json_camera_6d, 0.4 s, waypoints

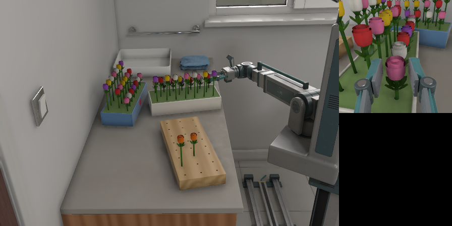R 220 -192 2058, -94 23 -27, -35 -45 82, 35. Base. Camera 983, -3 -87 -49
{"arm": {"position": [0.220, -0.192, 2.058], "rotation": [-0.065, -0.862, -0.503, -0.346, -0.454, 0.821], "gripper": 0.035}, "base": [0.000, 0.000, 0.000]}

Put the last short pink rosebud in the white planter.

{"arm": {"position": [0.224, -0.199, 2.055], "rotation": [-0.075, -0.858, -0.507, -0.346, -0.455, 0.821], "gripper": 0.035}, "base": [0.000, 0.000, 0.000]}
